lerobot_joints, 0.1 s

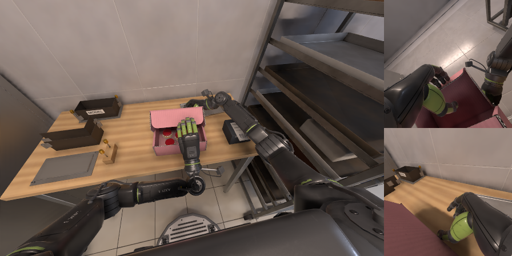R joints 50 24 -39 63 84 -55 9, 621 -79 66, -19 69 -70, 96 27 1, 34, tips 16 12 125, 15 79 125, 7 44 74, -10 40 66, -21 39 60. L joints 40 7 -93 96 -82 -91 93, 454 -77 155, 99 -3 -11, -11 -1 -99, 54, tips 15 -13 124, 21 -83 124, 4 -82 124, -13 -78 122, -28 -76 110. Torso joints 450. Base. Head -11 49. Camera 101 -16 556, 65 -12 -75, -19 -98 0
{"right_j1.pos": 50.5, "right_j2.pos": 23.8, "right_j3.pos": -39.4, "right_j4.pos": 62.9, "right_j5.pos": 84.0, "right_j6.pos": -55.1, "right_j7.pos": 8.9, "right_grip.pos": 36, "right_thumb_x.pos": 15.9, "right_thumb_y.pos": 12.0, "right_thumb_z.pos": 124.8, "right_index_x.pos": 14.5, "right_index_y.pos": 78.9, "right_index_z.pos": 125.0, "right_middle_x.pos": 6.5, "right_middle_y.pos": 44.0, "right_middle_z.pos": 74.4, "right_ring_x.pos": -10.0, "right_ring_y.pos": 39.9, "right_ring_z.pos": 65.7, "right_little_x.pos": -21.1, "right_little_y.pos": 39.5, "right_little_z.pos": 59.5, "left_j1.pos": 39.6, "left_j2.pos": 6.8, "left_j3.pos": -92.9, "left_j4.pos": 95.5, "left_j5.pos": -81.7, "left_j6.pos": -91.5, "left_j7.pos": 93.1, "left_grip.pos": 57, "left_thumb_x.pos": 15.2, "left_thumb_y.pos": -12.9, "left_thumb_z.pos": 123.7, "left_index_x.pos": 21.1, "left_index_y.pos": -82.8, "left_index_z.pos": 123.6, "left_middle_x.pos": 4.5, "left_middle_y.pos": -81.8, "left_middle_z.pos": 123.7, "left_ring_x.pos": -13.0, "left_ring_y.pos": -77.9, "left_ring_z.pos": 121.6, "left_little_x.pos": -27.9, "left_little_y.pos": -76.1, "left_little_z.pos": 109.7, "t1.pos": 449.6, "forward.pos": 0.0, "left.pos": 0.0, "turn_left.pos": 0.0, "pan.pos": -10.8, "tilt.pos": 48.7}

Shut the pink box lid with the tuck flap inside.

{"right_j1.pos": 50.2, "right_j2.pos": 24.0, "right_j3.pos": -39.5, "right_j4.pos": 63.6, "right_j5.pos": 83.7, "right_j6.pos": -55.0, "right_j7.pos": 9.4, "right_grip.pos": 39, "right_thumb_x.pos": 16.9, "right_thumb_y.pos": 10.0, "right_thumb_z.pos": 124.8, "right_index_x.pos": 14.8, "right_index_y.pos": 79.5, "right_index_z.pos": 125.0, "right_middle_x.pos": 6.5, "right_middle_y.pos": 43.7, "right_middle_z.pos": 73.8, "right_ring_x.pos": -10.1, "right_ring_y.pos": 39.8, "right_ring_z.pos": 65.7, "right_little_x.pos": -20.8, "right_little_y.pos": 39.5, "right_little_z.pos": 59.5, "left_j1.pos": 38.8, "left_j2.pos": 7.8, "left_j3.pos": -92.9, "left_j4.pos": 102.9, "left_j5.pos": -77.0, "left_j6.pos": -92.0, "left_j7.pos": 87.9, "left_grip.pos": 55, "left_thumb_x.pos": 15.3, "left_thumb_y.pos": -14.2, "left_thumb_z.pos": 124.1, "left_index_x.pos": 20.6, "left_index_y.pos": -78.5, "left_index_z.pos": 124.9, "left_middle_x.pos": 3.5, "left_middle_y.pos": -84.8, "left_middle_z.pos": 123.7, "left_ring_x.pos": -12.0, "left_ring_y.pos": -79.9, "left_ring_z.pos": 121.6, "left_little_x.pos": -27.9, "left_little_y.pos": -81.0, "left_little_z.pos": 108.8, "t1.pos": 449.1, "forward.pos": 0.0, "left.pos": 0.1, "turn_left.pos": 0.0, "pan.pos": -10.7, "tilt.pos": 48.6}
